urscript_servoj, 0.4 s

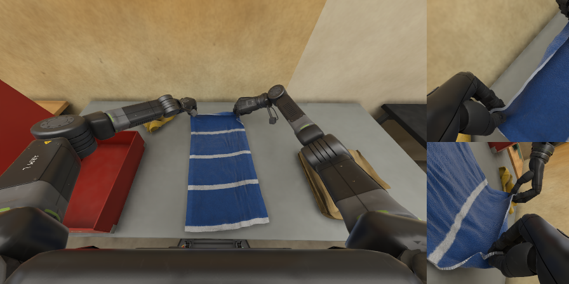R joints 61 20 -44 44 94 -64 -104, 660 -135 77, 46 18 -87, -11 98 15, 0, tips 15 41 125, 22 51 126, 4 51 127, -12 48 122, -28 49 109. L joints 77 29 -94 71 46 -29 45, 664 107 77, 24 -10 -96, -89 37 -26, 0, tips 14 -43 124, 22 -53 126, 5 -55 127, -13 -47 121, -28 -49 110. Torso joints 317. Base. Head 0 52. Camera 81 0 600, 60 0 -80, 0 -100 0
servoj([1.0677, 0.3470, -0.7712, 0.7641, 1.6380, -1.1110, -1.8107]) # right
rq_move(255) # right
set_thumb([0.015, 0.041, 0.125]) # right
set_index([0.022, 0.051, 0.126]) # right
set_middle([0.004, 0.051, 0.127]) # right
set_ring([-0.012, 0.048, 0.122]) # right
set_little([-0.028, 0.049, 0.109]) # right
servoj([1.3363, 0.5131, -1.6462, 1.2470, 0.7951, -0.5092, 0.7897]) # left
rq_move(255) # left
set_thumb([0.014, -0.043, 0.124]) # left
set_index([0.022, -0.053, 0.126]) # left
set_middle([0.005, -0.055, 0.127]) # left
set_ring([-0.013, -0.047, 0.121]) # left
set_little([-0.028, -0.049, 0.110]) # left
set_torso([0.317])
set_base([0.000, 0.000, 0.0000])
set_head([0.0011, 0.8995])

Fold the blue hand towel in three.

servoj([1.0851, 0.4324, -0.7873, 0.9505, 1.6384, -1.2432, -1.6972]) # right
set_thumb([0.021, 0.083, 0.100]) # right
set_index([0.018, 0.025, 0.113]) # right
set_middle([0.006, 0.036, 0.118]) # right
set_ring([-0.012, 0.047, 0.122]) # right
set_little([-0.028, 0.050, 0.109]) # right
servoj([1.3739, 0.6228, -1.6065, 1.5039, 0.7333, -0.6601, 0.8830]) # left
set_thumb([0.020, -0.082, 0.101]) # left
set_index([0.018, -0.026, 0.113]) # left
set_middle([0.005, -0.038, 0.119]) # left
set_base([0.000, 0.000, -0.0001])
set_head([0.0008, 0.8979])
